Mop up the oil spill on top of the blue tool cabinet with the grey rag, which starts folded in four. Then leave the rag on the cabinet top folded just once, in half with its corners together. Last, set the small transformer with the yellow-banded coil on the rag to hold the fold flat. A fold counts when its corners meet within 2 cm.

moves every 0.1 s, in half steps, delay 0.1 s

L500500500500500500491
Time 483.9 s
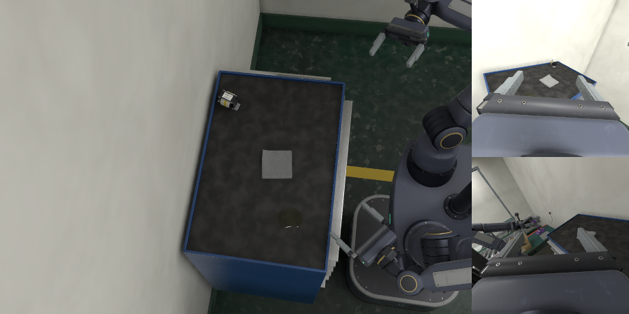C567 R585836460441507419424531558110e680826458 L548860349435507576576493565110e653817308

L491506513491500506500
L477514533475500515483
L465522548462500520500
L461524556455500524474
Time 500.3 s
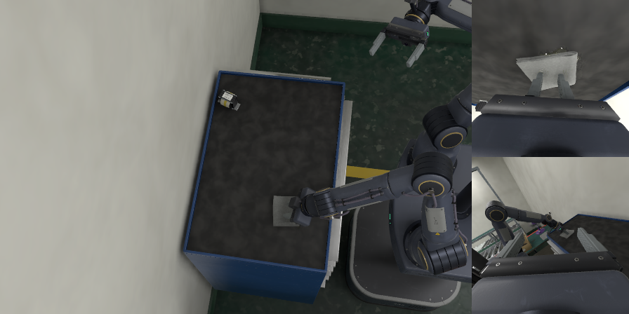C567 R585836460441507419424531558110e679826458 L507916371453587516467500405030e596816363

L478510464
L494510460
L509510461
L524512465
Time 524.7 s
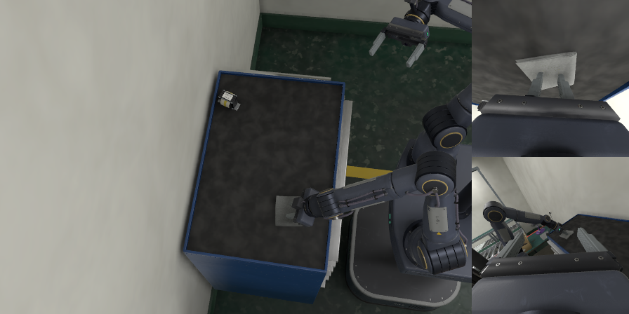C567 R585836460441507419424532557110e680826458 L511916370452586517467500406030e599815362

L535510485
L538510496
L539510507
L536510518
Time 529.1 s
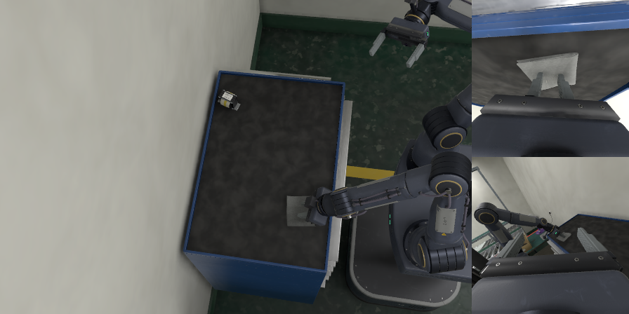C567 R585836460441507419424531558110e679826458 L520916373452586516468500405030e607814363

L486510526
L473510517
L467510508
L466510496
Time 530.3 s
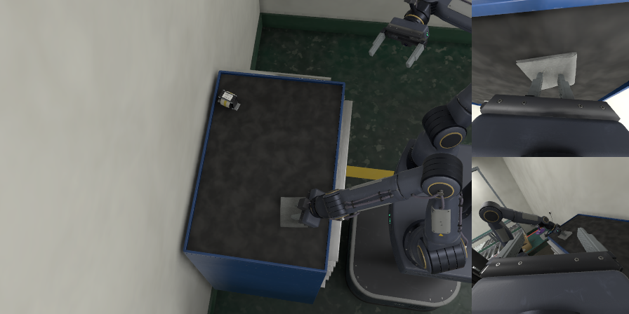C567 R585836460442507419424532557110e679826458 L516916370452586517468500405030e603814361

L536510511
L524510523
L513510528
L497510528
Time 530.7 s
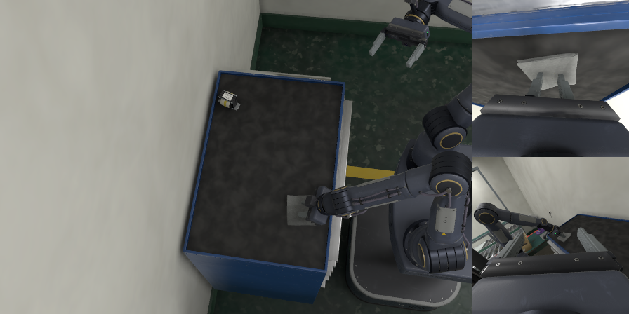C567 R585836460441507419424531557110e679826458 L520916374452586516468500405030e607814363

L485510522
L473510515
L467510506
L467510494
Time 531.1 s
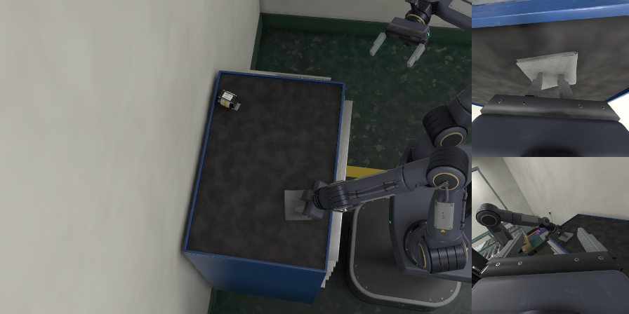C567 R585836460441507419425531558110e680826458 L517916377453587516468500405030e606816366

L471510483
L480510472
L496510468
L513510470
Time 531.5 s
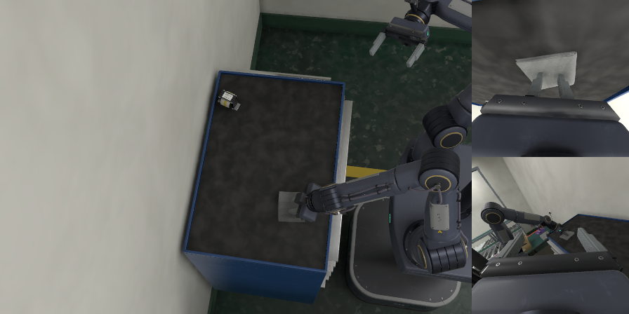C567 R585836460441507419424532557110e680826458 L513916374453586517467500406030e601816364

L525510475e508492490
L533510485e516494498
L536510497
L535510508
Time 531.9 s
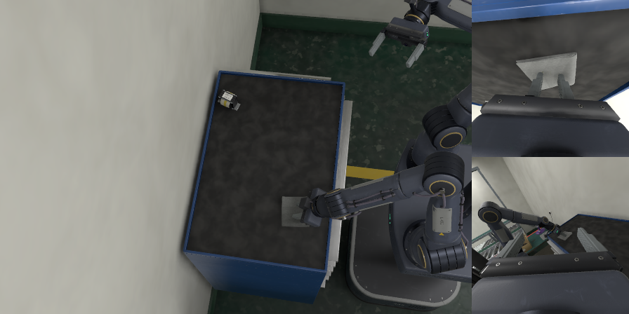C567 R585836460441507419424532557110e679825458 L516916371452586517468500405030e603814362

L531510517
L519510524
L505510530
L490510525
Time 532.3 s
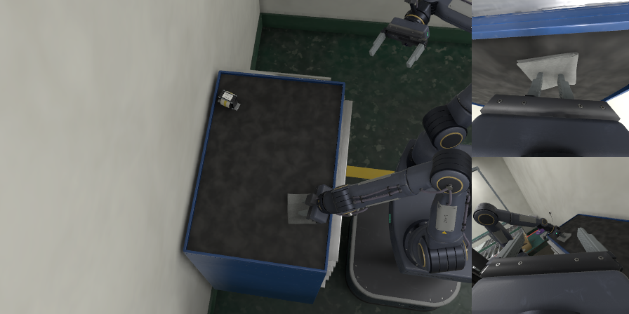C567 R585836460441507419424531557110e679825458 L520916375452586516468500405030e608815365

L478510520
L471510507
L467510498
L469510485
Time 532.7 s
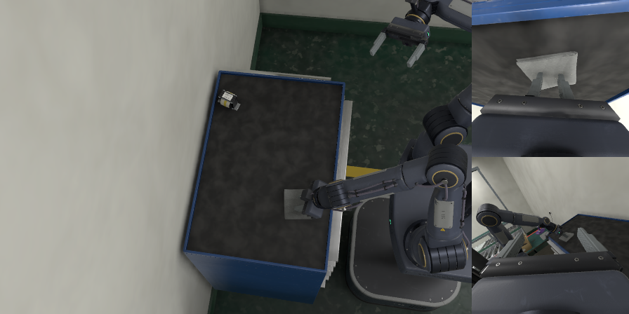C567 R585836460441507419425531558110e680825458 L516916377453587516467500405030e604817368

L478510477
L492510469
L505510470
L509510477
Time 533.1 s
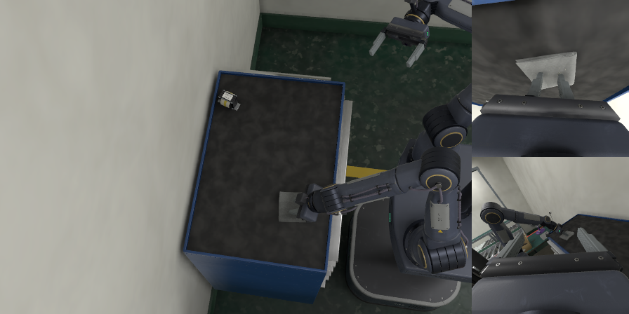C567 R585836460441507419424532557110e679825458 L513916374452586517467500406030e601815364

hold
L504510491
hold
hold
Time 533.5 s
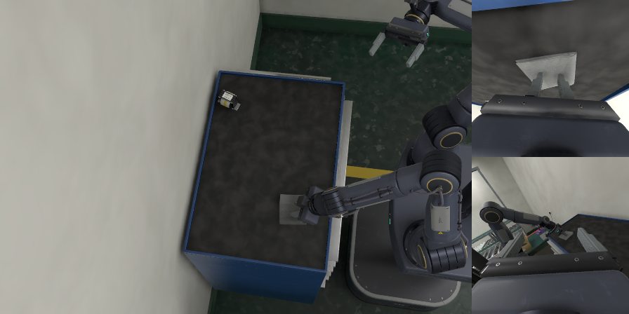C567 R585836460441507419424532557110e679825458 L514916373452586517467500406030e601815363

L510510491
L524510488
L533510492
L537510501
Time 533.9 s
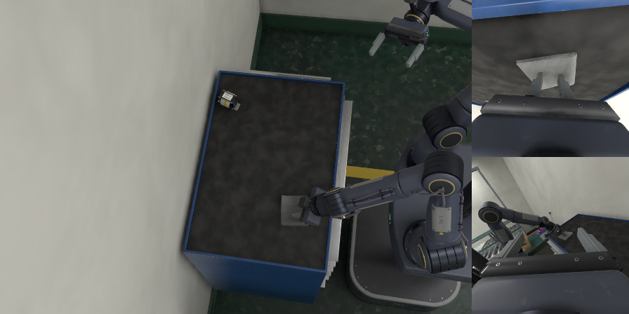C567 R585836460441507419424532557110e679825458 L517916372452586517468500405030e604814362

L532510512
L526510522
L513510526
L499510527
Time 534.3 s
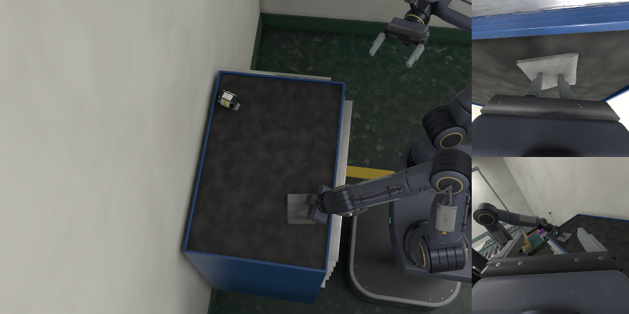C567 R585836460441507419424531557110e679825458 L521916375452586516468500405030e608814365

L485510522
L475510515
L469510502
L467510492
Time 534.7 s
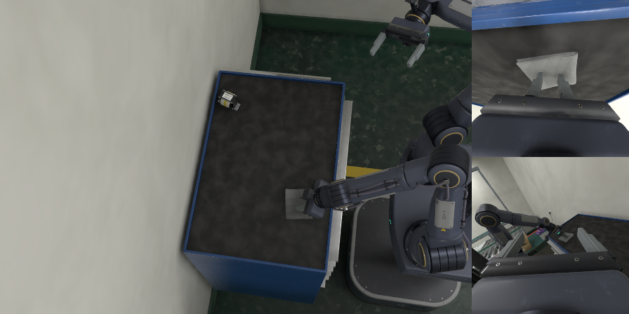C567 R585836460441507419425531558110e680825458 L517916378453587516467500405030e605816368

L474510480
L487510472
L500510469
L515510471
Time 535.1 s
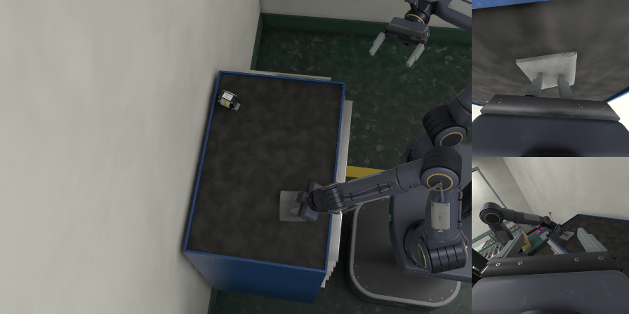C567 R585836460441507419424532557110e679825458 L514916375453586517467500406030e602815365

L526510479
L534510489
L536510503
L532510512
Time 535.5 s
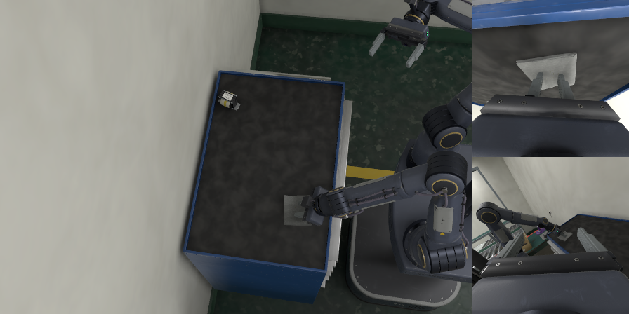C567 R585836460442507419424532557110e679825458 L518916372452586517468500405030e604814362

L522510521
L511510526
L496510526
L483510521
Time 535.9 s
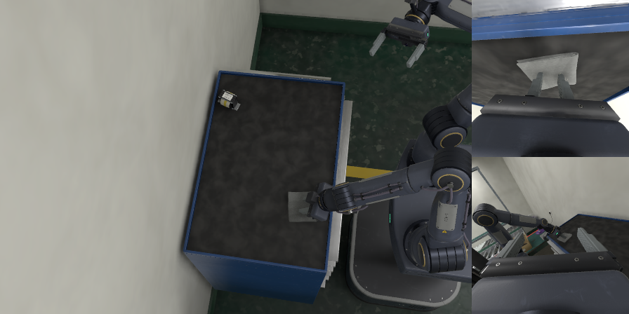C567 R585836460441507419424531558110e679825458 L521916377452586516468500405030e608815366

R498500499 L474510511
L468510502
L470510489
L478510477
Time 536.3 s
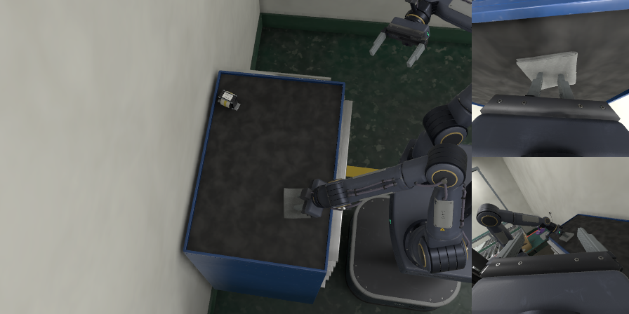C567 R585836460441507419425531558110e679825458 L516916378453587516467500405030e604817368

L491510471
R499498496 L505510470
L520510474
L531510484
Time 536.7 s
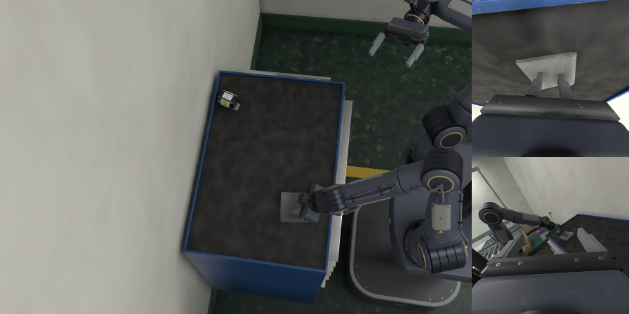C567 R585836460441507419424532557110e679825458 L516916374452586517467500405030e603815364

L534510495
L533510506
L527510516
L517510525
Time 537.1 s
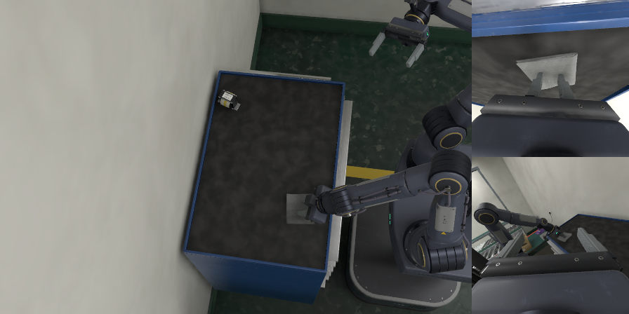C567 R585836460441507419424532557110e679825458 L521916374452586516468500405030e608814364

R500500498 L496510534
L474510542
L454510547
L445510551
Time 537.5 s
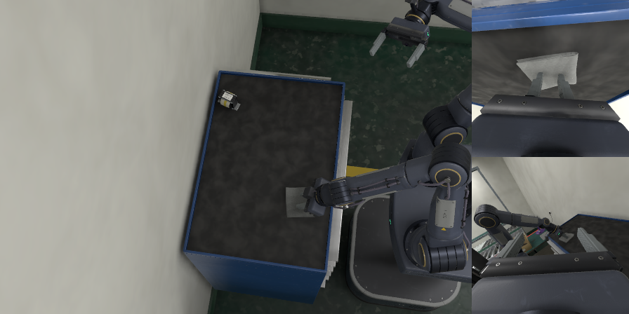C567 R585836460441507419425531558110e679825458 L517916382452587516468500405030e606818371

L443510550
L444510547
L459510533
L478510518
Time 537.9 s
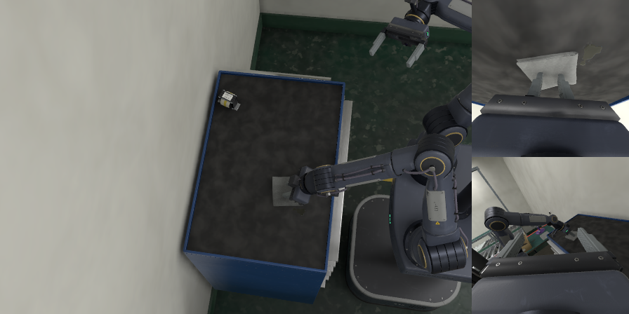C567 R585836460441507419425531558110e679825458 L506916391453587516468500405030e600824379

hold
hold
L515510480
L533510459
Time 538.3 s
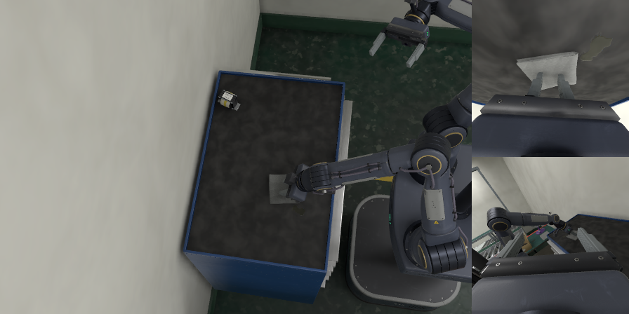C567 R585836460441507419425532557110e679825458 L506916390452586516467500405030e600824378

R501498496 L547510441
L552510437
L548510444
L541510459
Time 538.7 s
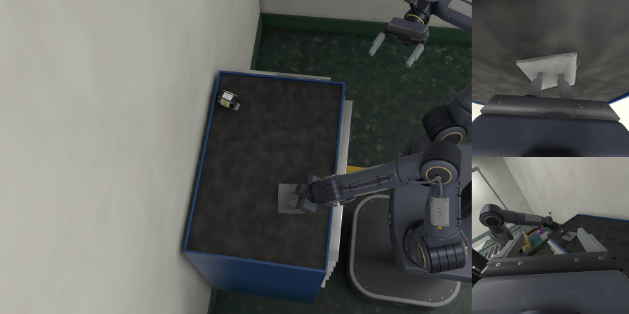C567 R585836460442507419424531557110e679825458 L515916380452586517467500405030e604817368

L535510477
L534510489
L528510505
L523510517
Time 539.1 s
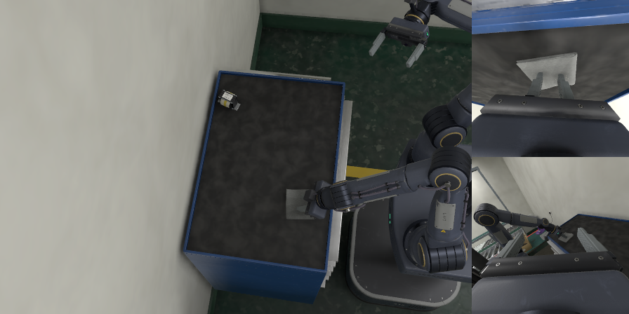C567 R585836460442507419424532557110e679825458 L520916378452586517468500405030e608815366

L510510524
L498510525e499518529
L485510520
L476510512
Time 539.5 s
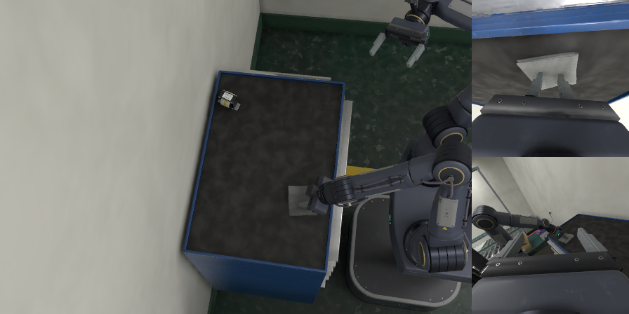C567 R585836460441507419424531558110e679826458 L521916382452586516468500405030e610818371

L473510499
L478510485
L487510474
L501510471
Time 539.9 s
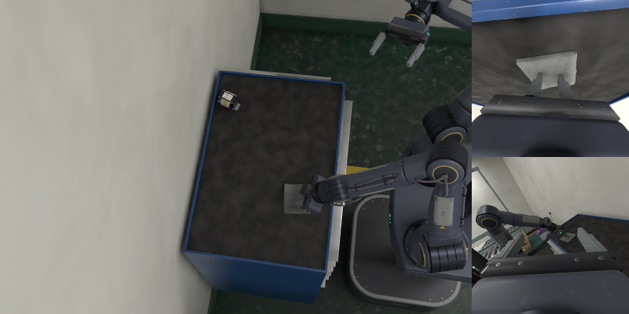C567 R585836460441507419425531558110e679826458 L517916381453587517467500406030e606817370

L514510474
L524510479
L529510491
L532510502
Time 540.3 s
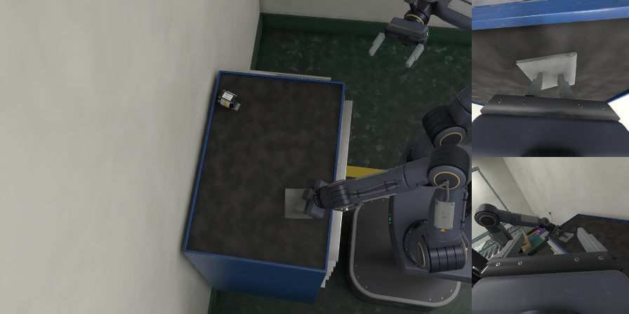C567 R585836460442507419424532557110e679826458 L519916378452586517467500405030e607816367

L524510514
L514510523
L500510525
L489510523
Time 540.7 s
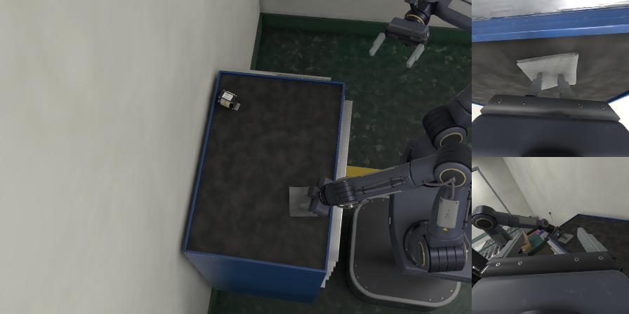C567 R585836460441507419424531557110e679826458 L522916381452586516468500405030e611817370

L479510514
L474510503
L476510488
L486510477
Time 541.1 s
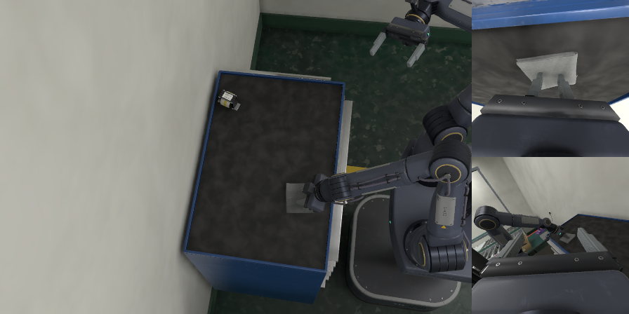C567 R585836461441507419425531558110e679826458 L518916382453587516467500406030e608818371

L499510471
L511510472
L523510478
L528510489
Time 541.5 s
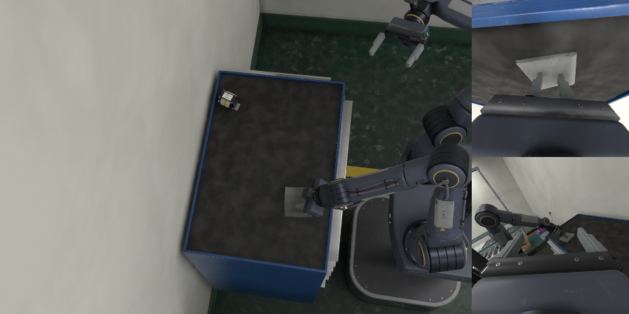C567 R585836460441507419424532557110e679826458 L519916378452586517467500406030e608816367

L529510501
L528510511
hold
L512510505
